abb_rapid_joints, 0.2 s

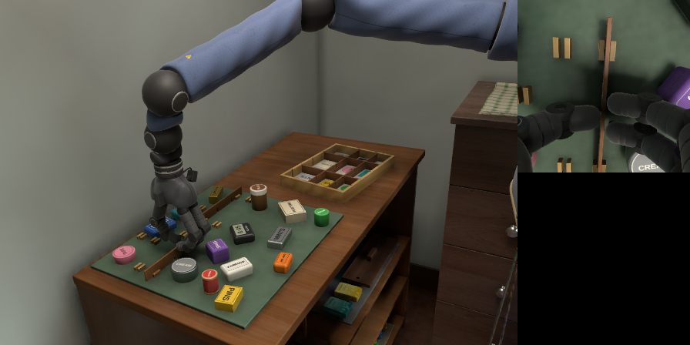R joints 101 1 -113 73 -71 17 -7, 849 140 31, -1 0 -100, -98 18 0, 5, tips 0 -14 159, 15 12 160, -15 13 160. Torso joints 586. Camera 321 902 597, 36 -84 -40, -93 -36 -7
MoveAbsJ [100.9,1.0,-113.5,73.0,-70.9,17.0,-6.8], vmax, fine, tool0;
g_MoveTo 4.5;
Set_thumb [0.0,-14.4,158.6];
Set_index [15.2,12.5,160.0];
Set_middle [-15.2,12.9,160.0];
Set_torso [586.0];

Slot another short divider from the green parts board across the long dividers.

g_MoveTo 0.0;
Set_thumb [0.0,-9.4,158.6];
Set_index [15.2,7.5,160.0];
Set_middle [-15.2,7.9,160.0];
